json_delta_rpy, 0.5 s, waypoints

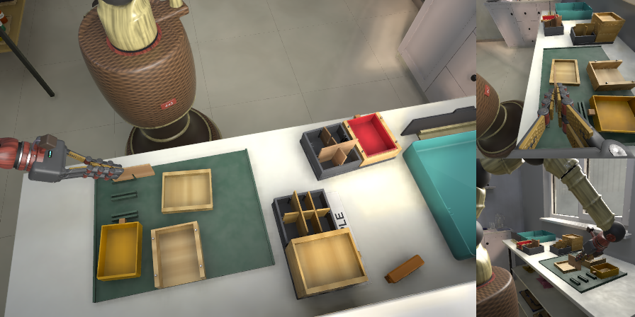R 468 -252 132, 30 70 -64, 92 -39 1, 3. Camera 939 -174 853, -40 25 -88, 55 84 -1

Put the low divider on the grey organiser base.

{"arm": {"position": {"x": 70.3, "y": 187.7, "z": 17.8}, "rotation": {"roll": 0.0, "pitch": 0.0, "yaw": 2.3}, "grip": 0.00}}
